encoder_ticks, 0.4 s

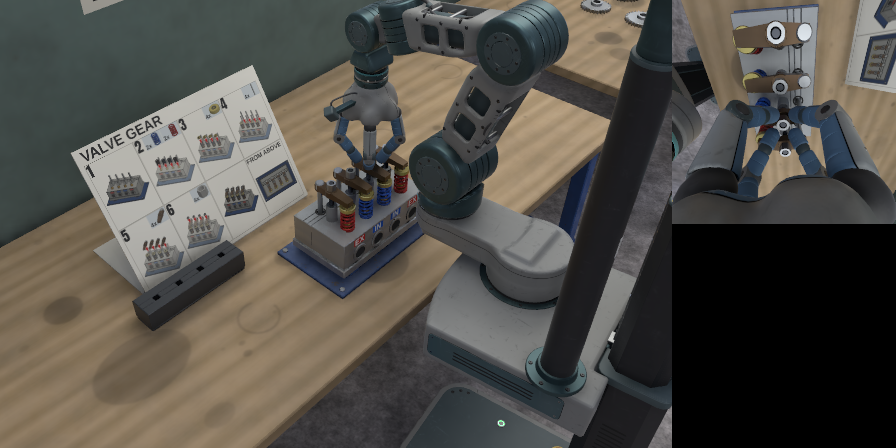R joints 4 6 -27 139 0 68 47, 415 -46 194, 0 0 -100, 55 -84 0, 25, tips 0 -22 157, 22 0 158, 0 22 157, -22 0 158. Torso joints 587. Base. Camera -172 883 996, 43 -61 -67, -82 -58 -1
2094,2119,1739,3629,2046,2824,2579,25,0,-22,157,22,0,158,0,22,157,-22,0,158,587,0,0,2048

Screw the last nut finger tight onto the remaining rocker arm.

2189,1941,1738,3628,2048,2825,2079,24,0,-21,158,22,0,157,0,23,157,-22,0,158,587,0,0,2048
